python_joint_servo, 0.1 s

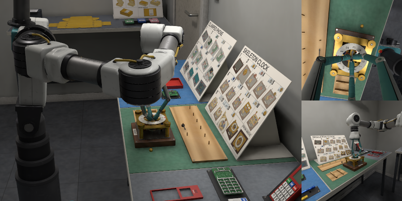R joints 95 49 -84 118 -89 95 91, 430 -132 79, -1 0 -100, -92 38 1, 8, tips 0 -10 199, 8 4 199, -11 6 199. Torso joints 261. Camera 180 -1413 683, 17 91 -38, 98 -19 -1
arm.servo_j([1.656, 0.855, -1.462, 2.055, -1.548, 1.658, 1.590])
arm.gripper.move(0.008)
arm.move_thumb(0.000, -0.010, 0.199)
arm.move_index(0.008, 0.004, 0.199)
arm.move_middle(-0.011, 0.006, 0.199)
torso.move(0.261)

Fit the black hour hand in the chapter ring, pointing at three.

arm.servo_j([1.656, 0.854, -1.462, 2.054, -1.548, 1.657, 1.590])
arm.gripper.move(0.010)
arm.move_thumb(0.000, -0.012, 0.199)
arm.move_index(0.010, 0.005, 0.199)
arm.move_middle(-0.012, 0.007, 0.199)
